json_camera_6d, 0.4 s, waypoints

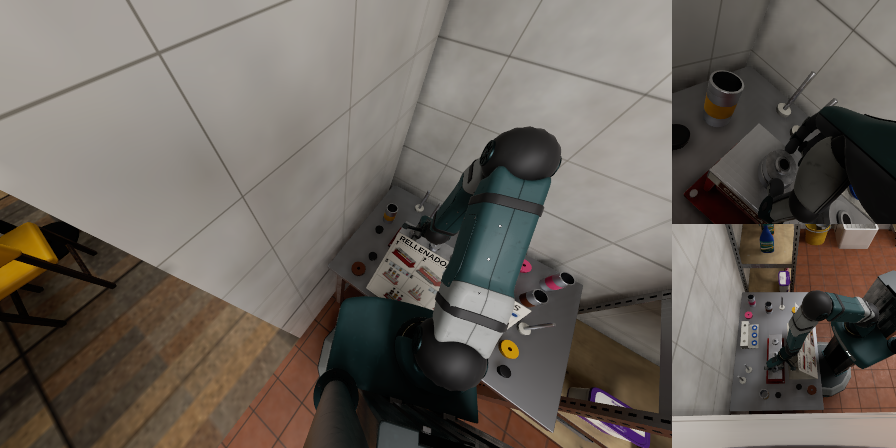R 327 38 927, -15 48 86, 52 -70 49, 23, tips 16 20 107, 17 71 107, 6 44 63. Base. Camera 931, 0 -51 -86
{"arm": {"position": [0.327, 0.038, 0.927], "rotation": [-0.843, -0.518, 0.145, 0.516, -0.705, 0.486], "gripper": 0.023, "thumb": [0.016, 0.020, 0.107], "index": [0.017, 0.071, 0.107], "middle": [0.006, 0.044, 0.063]}, "base": [0.000, 0.000, 0.000]}

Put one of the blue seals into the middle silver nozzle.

{"arm": {"position": [0.327, 0.038, 0.927], "rotation": [-0.843, -0.518, 0.144, 0.517, -0.704, 0.487], "gripper": 0.030, "thumb": [0.015, 0.015, 0.107], "index": [0.016, 0.078, 0.107], "middle": [0.006, 0.043, 0.071]}, "base": [0.000, 0.000, 0.000]}
